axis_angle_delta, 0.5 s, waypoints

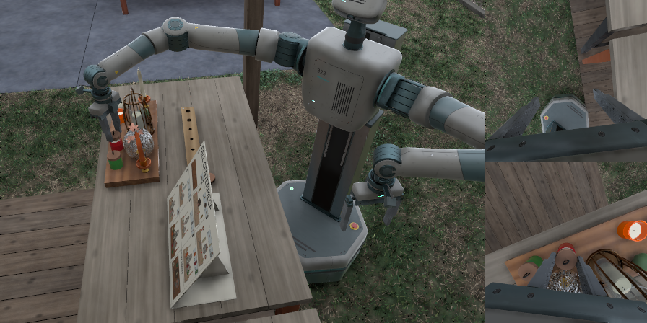R 669 -624 101, 0 0 -100, -94 -34 0, 49. L 463 349 146, 0 2 -100, 74 -67 -1, 128. Base. Camera 1237 485 1065, -56 -45 -70, -63 77 2

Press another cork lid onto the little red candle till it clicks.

right position: -0.1 0.1 -2.5; rotation: 0.55 0.66 0.51 0.1; gripper: 3.9
left position: -0.1 0.1 0.0; rotation: 0.18 0.95 -0.26 0.2
base: 0.0 0.0 0.0
